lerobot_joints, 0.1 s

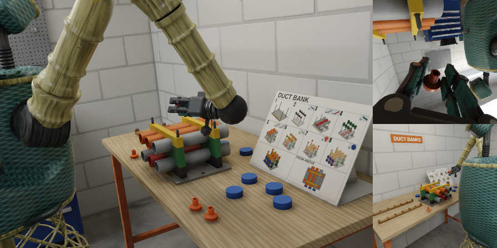R joints 163 33 -32 121 39 -96 -125, 463 -365 282, -10 99 -5, -90 -7 43, 36. Torso joints 566. Base. Camera -203 -1313 526, 57 78 -25, 79 -61 -10
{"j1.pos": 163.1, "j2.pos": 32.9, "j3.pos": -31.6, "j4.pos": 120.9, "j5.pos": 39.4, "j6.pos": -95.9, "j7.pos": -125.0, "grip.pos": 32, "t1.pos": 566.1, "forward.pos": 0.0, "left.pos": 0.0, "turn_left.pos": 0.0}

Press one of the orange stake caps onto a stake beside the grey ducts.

{"j1.pos": 158.7, "j2.pos": 38.4, "j3.pos": -29.7, "j4.pos": 123.8, "j5.pos": 45.4, "j6.pos": -94.1, "j7.pos": -141.9, "grip.pos": 24, "t1.pos": 566.5, "forward.pos": 0.1, "left.pos": 0.0, "turn_left.pos": 0.0}
